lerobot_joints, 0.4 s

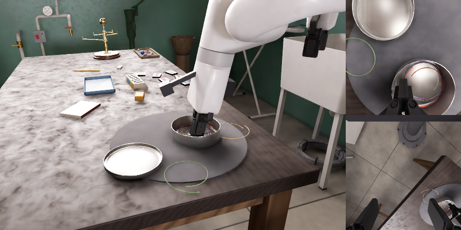R joints 65 -12 -35 118 -7 72 -147, 442 -136 1024, 0 0 -100, 0 100 0, 89. L joints -109 -43 121 98 31 56 53, 614 117 869, 13 15 -98, 74 -67 0, 0. Camera 330 605 1155, 54 -73 -42, -81 -59 -1
{"right_j1.pos": 65.0, "right_j2.pos": -11.9, "right_j3.pos": -34.9, "right_j4.pos": 117.8, "right_j5.pos": -7.1, "right_j6.pos": 72.1, "right_j7.pos": -147.1, "right_grip.pos": 100, "left_j1.pos": -108.6, "left_j2.pos": -43.0, "left_j3.pos": 121.0, "left_j4.pos": 97.8, "left_j5.pos": 30.5, "left_j6.pos": 56.2, "left_j7.pos": 52.8, "left_grip.pos": 0}

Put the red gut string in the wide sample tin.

{"right_j1.pos": 65.0, "right_j2.pos": -11.9, "right_j3.pos": -34.9, "right_j4.pos": 117.8, "right_j5.pos": -7.1, "right_j6.pos": 72.1, "right_j7.pos": -147.1, "right_grip.pos": 100, "left_j1.pos": -108.5, "left_j2.pos": -43.0, "left_j3.pos": 121.0, "left_j4.pos": 97.9, "left_j5.pos": 30.7, "left_j6.pos": 55.9, "left_j7.pos": 52.8, "left_grip.pos": 17}
